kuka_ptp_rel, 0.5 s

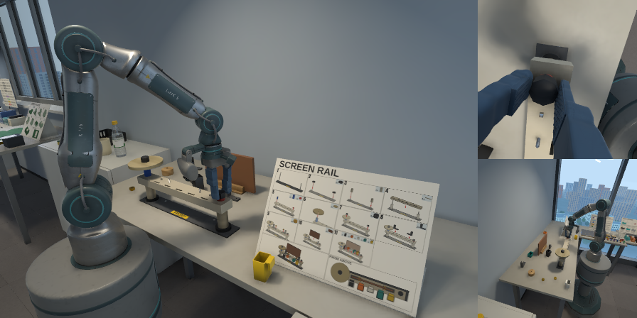R joints 17 4 128 -1 48 -112, 385 -112 141, 0 -1 -100, -100 -9 1, 32. Torso joints 63. Base. Camera -81 -910 588, 55 77 -34, 80 -60 -7

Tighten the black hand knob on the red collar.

PTP_REL {A1 -2.53, A2 0.57, A3 -0.65, A4 0.03, A5 -0.04, A6 65.87}
GRIP(21.6)
